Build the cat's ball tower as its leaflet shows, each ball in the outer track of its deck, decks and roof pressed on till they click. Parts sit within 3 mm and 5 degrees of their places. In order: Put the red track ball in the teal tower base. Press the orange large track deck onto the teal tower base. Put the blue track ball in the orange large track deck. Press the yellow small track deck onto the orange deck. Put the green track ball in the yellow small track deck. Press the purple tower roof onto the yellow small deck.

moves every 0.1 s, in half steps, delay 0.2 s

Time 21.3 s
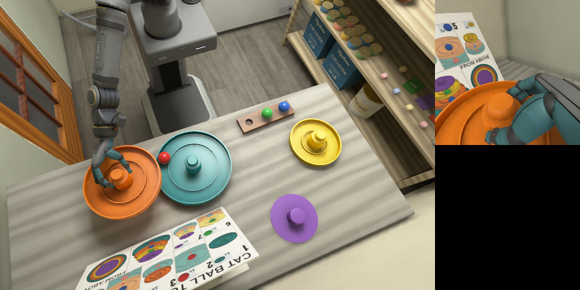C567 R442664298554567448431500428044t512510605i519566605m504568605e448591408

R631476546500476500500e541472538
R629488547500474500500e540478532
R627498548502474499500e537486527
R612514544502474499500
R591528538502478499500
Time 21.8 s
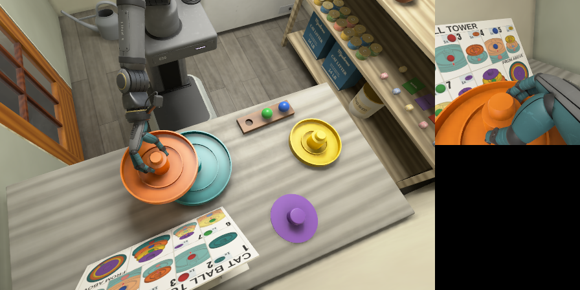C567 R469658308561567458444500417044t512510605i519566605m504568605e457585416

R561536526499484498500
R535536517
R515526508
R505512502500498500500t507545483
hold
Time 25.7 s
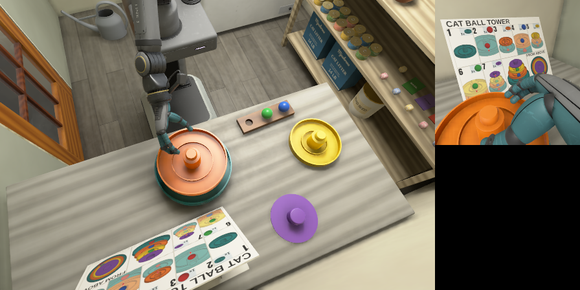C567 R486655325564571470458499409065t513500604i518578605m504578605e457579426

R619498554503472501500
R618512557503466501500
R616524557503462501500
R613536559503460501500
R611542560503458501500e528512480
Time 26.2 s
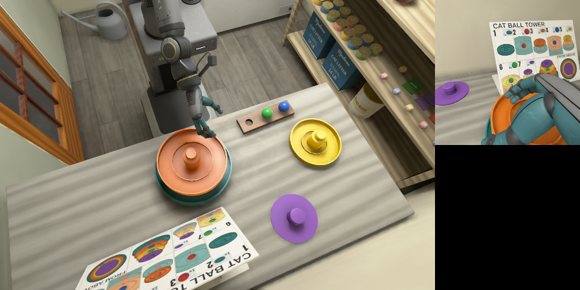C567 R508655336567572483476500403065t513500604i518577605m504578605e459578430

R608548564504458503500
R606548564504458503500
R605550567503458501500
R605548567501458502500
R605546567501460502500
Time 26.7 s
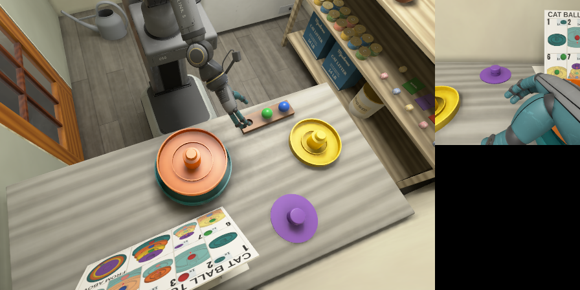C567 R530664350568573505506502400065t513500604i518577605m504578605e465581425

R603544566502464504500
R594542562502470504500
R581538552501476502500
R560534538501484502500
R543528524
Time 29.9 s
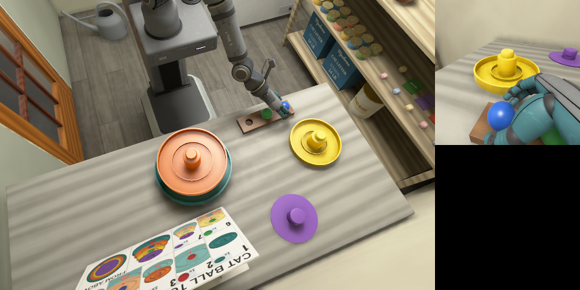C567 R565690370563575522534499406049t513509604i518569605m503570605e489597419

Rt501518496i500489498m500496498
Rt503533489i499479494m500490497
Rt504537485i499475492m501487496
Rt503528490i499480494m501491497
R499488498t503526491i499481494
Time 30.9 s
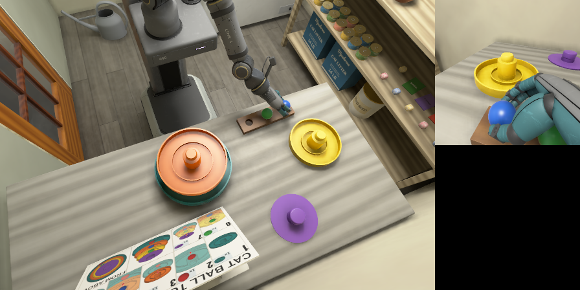C567 R564683369563574522534499406033t513517604i518563605m503563605e485593420

R395434453502510495500t502522493i499485496
R385444451503514496500t503525493i499483496m500492498
R381450451501516497500t503527491i499481495m500491497
R377456452501520497500t503530490i499479494m500490497
R376460455501522497500
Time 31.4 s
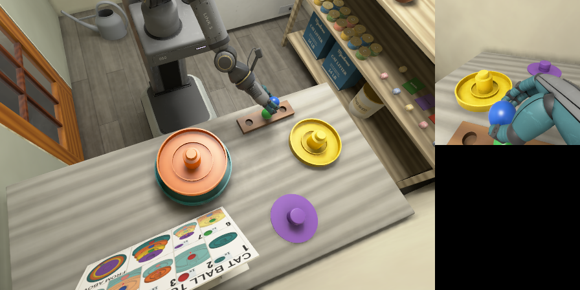C567 R546670361566573519528500404033t513517604i518563605m503563605e469583422

R376462455501524497500
R376466453502526499500t503529490i499480494
R376468451500528500500t503528491i499481495m501492498
R376472449501528502500t503527491
R377474448501528502500t503526492i499482495
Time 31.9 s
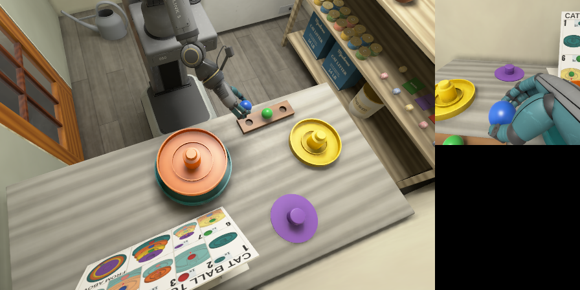C567 R518661350570571506509500400033t513517604i518563605m503563605e459579428

R378476445501528502500
R379478443501526502500
R379480438501524502500
R379482436501520502500
R381484433501520502500
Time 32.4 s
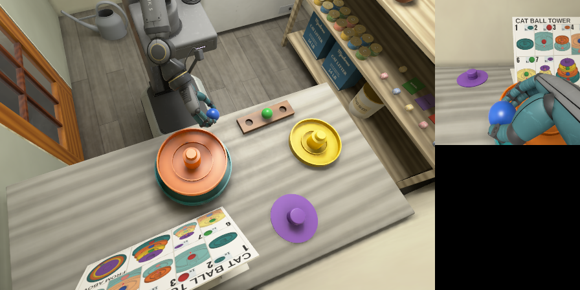C567 R496656340569572494492500400033t513517604i517563605m503563605e454577430

R382488430499518503500e490516465
R390494433499514503500
R404502438498510501500
R425512450500508500500
R448520465
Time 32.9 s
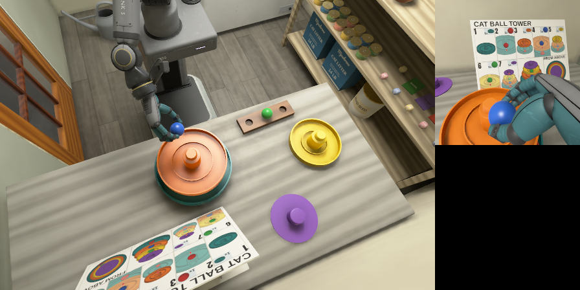C567 R472654326567573486480500402033t513517604i517563605m503563605e452581423

R470520479
hold
R496506495
hold
hold
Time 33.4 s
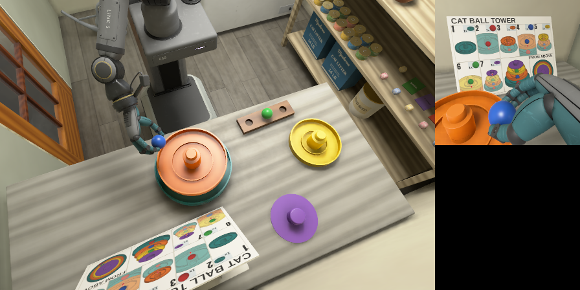C567 R463657320567573485477500403033t513517604i517563605m503563605e450584418

R500500500
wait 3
R500500500t502525492i500483495m501493498
hold
hold
R507510501
R513522500t502527491i499482495m500492498
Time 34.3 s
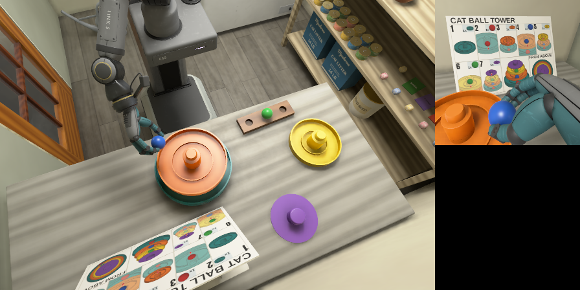C567 R463658320567573484477500403033t513517604i518562605m504563605e450584418

R517540498501500502500
R513554498
R508562498
R504564500
R502558499
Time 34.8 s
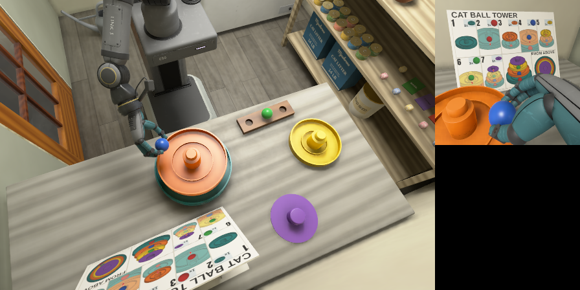C567 R465664320566573485477500403033t512517604i518562605m503563605e451586414

R500548500
R500534500
R500522500t504527491
R500512500
hold
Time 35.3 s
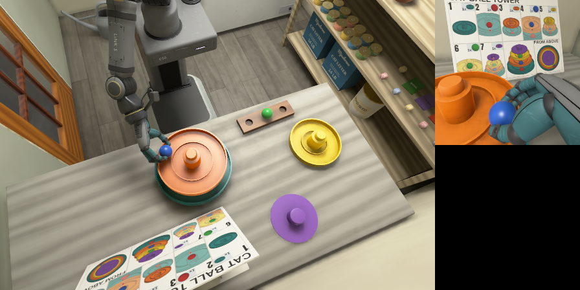C567 R466674320566573485477500403033t512517604i518562605m503563605e450590410

hold
Rt503520495i499487497m500494499
Rt503518495i499488497m500495499
hold
R500502500t501509498i499493499m500497499
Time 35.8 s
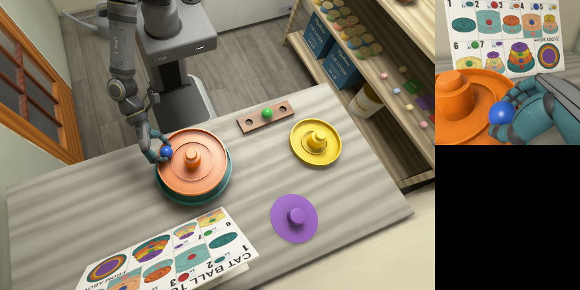C567 R466675320566573484477500403033t513517604i518563605m503563605e450590409

Rt499500500i500499500m500499500
R500504500t499499500i500501500m500501500
Rt499499500i500501500m500502500
R499502498t500499500i500502500m500503500
R499500498t500498500i500503500m500504500
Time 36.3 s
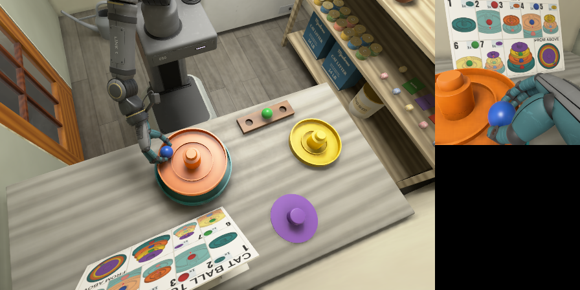C567 R466676320566574484477500403037t513515604i518564605m503564605e450590409

R497488499t500490500i500509500m500510500
R496468500t500486500i500514500m500518500
R501438502t500487500m499521499
R514408507m500510500
R542398513499498498500t500497500m500499500
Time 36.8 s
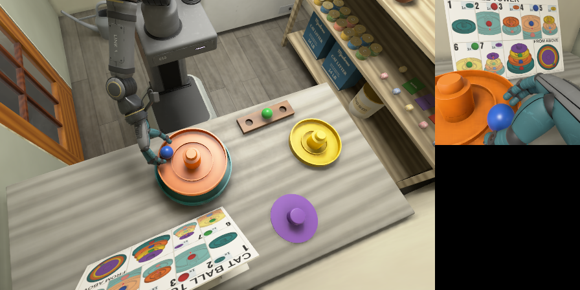C567 R465672320566574484477500403064t513503604i518577605m503581605e450588411

R577410521
R607434524499496498500
R628454523m500498500
R637470521500496500500
R640482519500496500500
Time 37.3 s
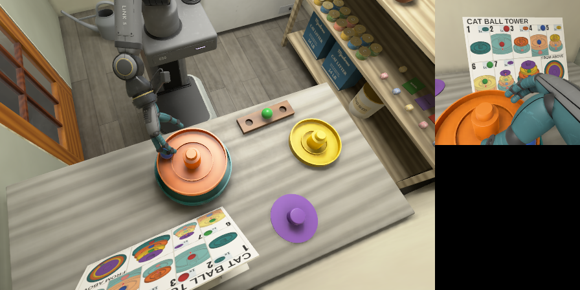C567 R481655324567573485478500402068t512499604i518579605m503580605e454581422

R641490517499496498500
R642498514499496498500
R642506514500494500500
R641512512500494500500
R639520513500494500500
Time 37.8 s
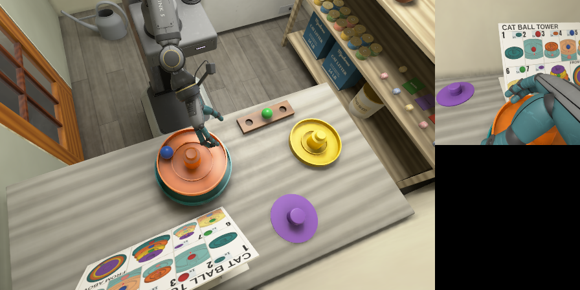C567 R510653327567573487481500402067t512499604i518579605m503579605e461581423

R638526511500494500500
R638530511500494500500
R637536512500494500500
R634540516500494500500
R632544521
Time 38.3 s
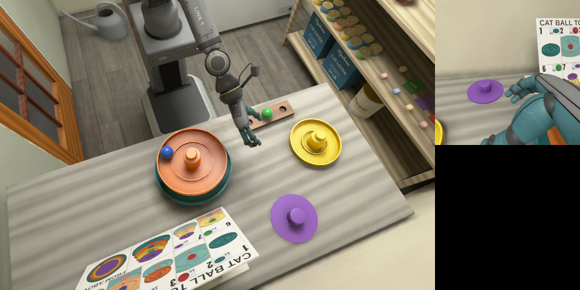C567 R539659330568573490486500401067t512499604i518579605m503579605e473587418

R630548526500496500500
R626550533
R617552537
R600550538497502499500
R579546531
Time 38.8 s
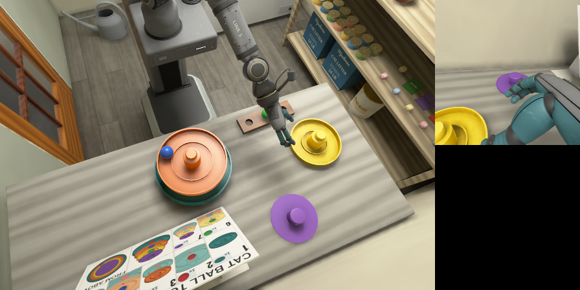C567 R566669336567573492488501401067t512499604i518579605m503579605e491599418

R556538520
R536528510499502498500
R517516503
hold
hold
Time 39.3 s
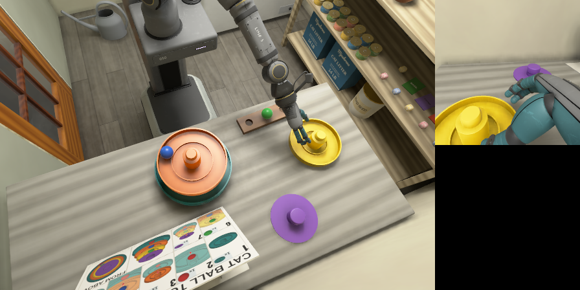C567 R578677340568573491487500401067t512499604i518579605m503579605e500608422

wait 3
R496498497
hold
hold
R497498499
hold
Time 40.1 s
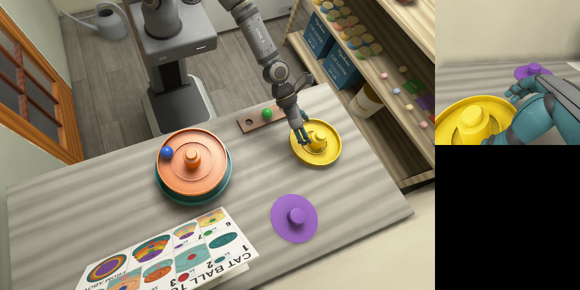C567 R577677340568573491487500401067t512499604i518579605m503579605e501608422

hold
R508508498
R521520497
R536534496
R546542494501500502500
R548544495
R543540493
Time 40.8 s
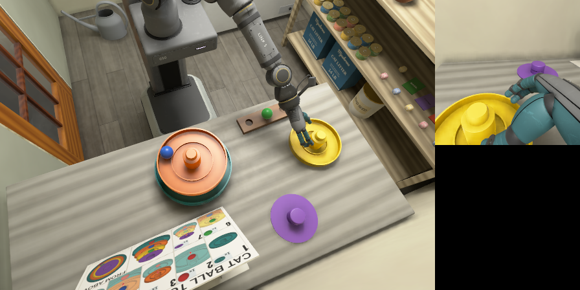C567 R583682339568573491487500401067t512499604i518579605m503579605e502614419

R535532494
R527522496
R514512498
hold
hold
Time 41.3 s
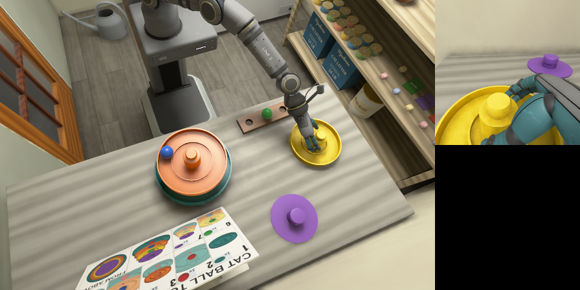C567 R590688338567574491487500401067t512499604i518579605m503579605e503626415

hold
Rt500503500i499496500m500497500
Rt500509500i499490500m500491500
Rt500512500i500487500m500488500
Rt500512500i500487500m500488500
Rt500511500m500488500
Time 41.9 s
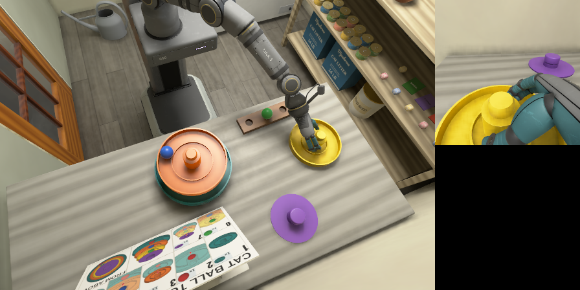C567 R590689338567573491487500401052t513506605i517571605m503572605e503627415

Rt501507500i500496500m500499500
Rt502525496i500486498m500495499
Rt504541487i499476494m500489496
R499496498t504544484i499473492m500486496
R499478498t504544483i499470491m501483495
R494454496
R468428489
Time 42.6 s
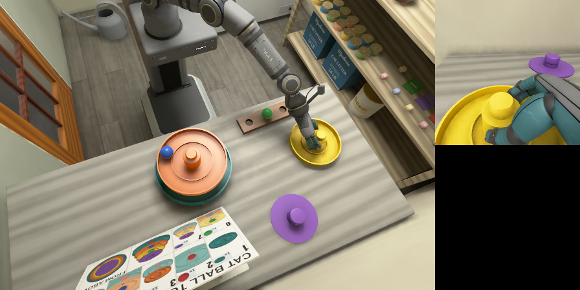C567 R590688338567574491487500401044t513511605i518567605m503568605e503626414

R437416479e457408489
R404420471502504499500e447394496
R382430468502508499500e446398508
R371442471500514500500e455406526
R363446473500520500500e460414537
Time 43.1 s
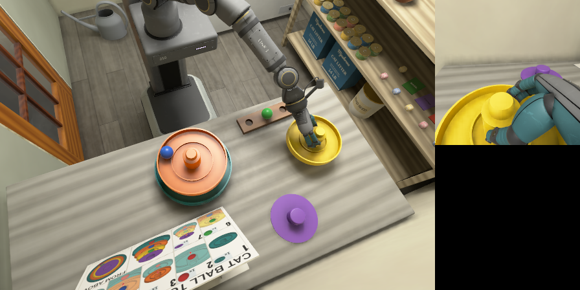C567 R580675335567573490486500401044t512511604i519567605m504568605e496609414

R361444478500528500500
R361442482502534499500
R362438486501538502500
R365434487501538502500
R366434484501538502500t506544483
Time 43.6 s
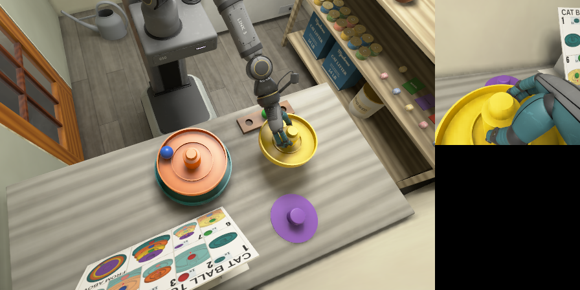C567 R553663329565573479469500405044t512511604i519567605m504568605e489593423

R368434483500536500500
R366438480500534500500
R364444474500528500500
R361452469500522500500
R358462464502516499500
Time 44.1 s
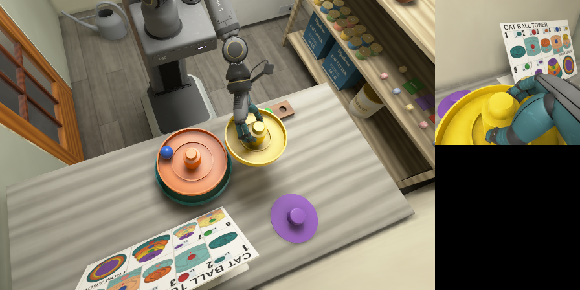C567 R526650326558573463447500415044t512511605i519567605m504568605e478583430

R358478462501510502500
R361494460501506502500
R376514464
R397528470
R429538481
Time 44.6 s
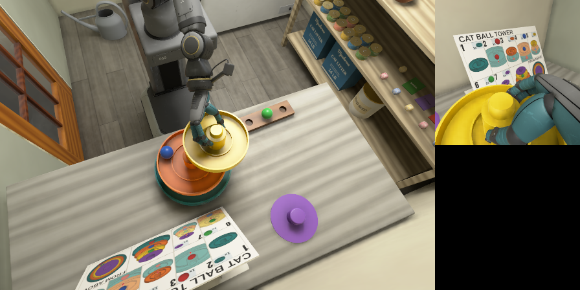C567 R497645318554573459439500421044t512511605i519567605m504568605e467580428

R459538489
R480526494
hold
Rt507544483
hold
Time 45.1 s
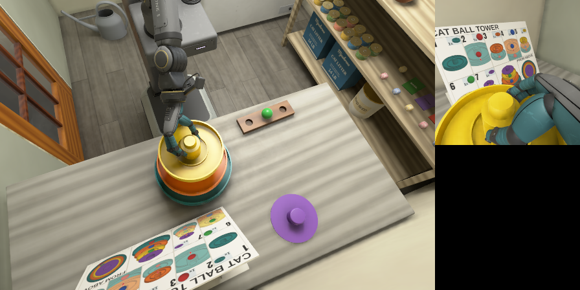C567 R485652315554573459439500421044t512511605i519567605m504568605e466582424

R500500500
hold
hold
R500504500
R499512503500500504500
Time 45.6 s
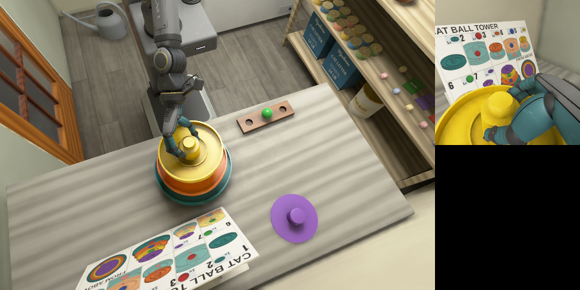C567 R485652315554573458439500421044t515511605i519567605m504567605e466582424

R499522503
R500530500
R500536500t503544483
R499538498
R500538500
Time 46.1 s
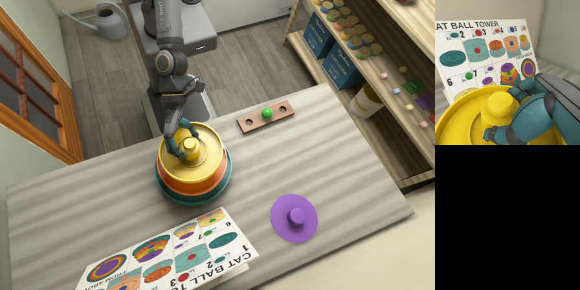C567 R485656315552575458439499421044t515511605i519567605m504567605e471584423

R500536500
R500536500501500502500
R502532499
R502526499
hold
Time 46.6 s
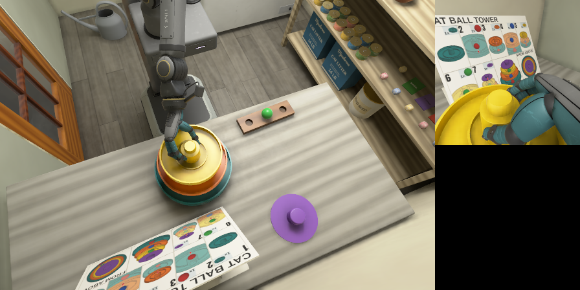C567 R485660315553573457439497421044t518511605i520567605m505567605e476586422

R504528498
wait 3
R504520498t499524495i498484497m499492498
R504510498t500501500i500499500m500499500
R504502498t500499500i500501500m500501500
R503494496t500498500i500501500m500501500
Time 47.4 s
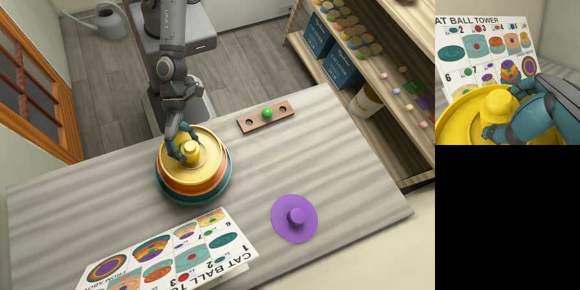C567 R485660315552574457439497421045t518510604i521568605m505568605e476586422

Rt500498500i500501500m500501500
R498490501t500498500i500502500m500502500
R489484510t498492499i499508500m500508500
R474470519t496491500i498511500m499513500
R456450537500498500500t496494500i498508500m499509500
